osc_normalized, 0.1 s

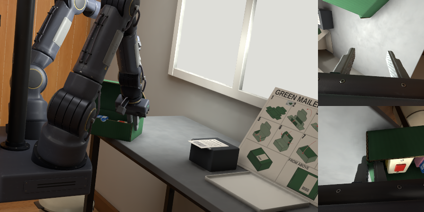R 406 43 53, 35 34 -87, -69 72 0, 9. L 515 286 222, 5 -59 -81, -3 81 -59, 60. Base. Camera -486 -1507 524, 52 82 -21, 85 -51 13

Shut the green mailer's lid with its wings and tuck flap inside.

[0.006, -0.005, 0.003, -0.001, 0.001, -0.018, 0.88, 0.000, 0.000, 0.000, 0.000, 0.000, 0.000, -0.09, 0.000, 0.000, 0.000]
